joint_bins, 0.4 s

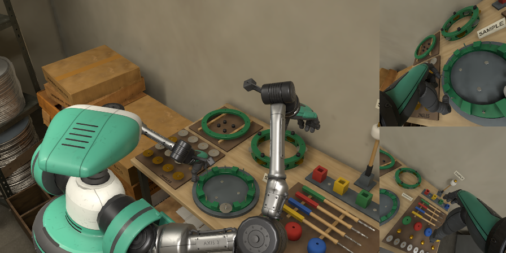R joints 132 59 -75 89 -94 99 -151, 536 -307 417, 0 0 -100, 100 0 0, 96, tips 15 -12 123, 21 106 124, 4 106 125, -13 107 122, -28 104 102. L joints 95 29 -90 115 47 -99 103, 496 34 68, 0 0 -100, -94 -33 0, 32, tips 15 -15 108, 16 -79 109, 6 -44 74, -10 -40 66, -22 -39 59. Torso joints 172. Base. Camera -223 -769 1107, 52 61 -60, 73 -68 -6

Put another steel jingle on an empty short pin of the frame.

128 128 128 128 128 128 128 255 128 128 128 128 128 128 128 128 128 128 128 128 128 128 128 125 191 131 147 125 157 95 85 128 128 128 128 128 128 128 128 128 128 128 128 128 128 128 128 128 128 128
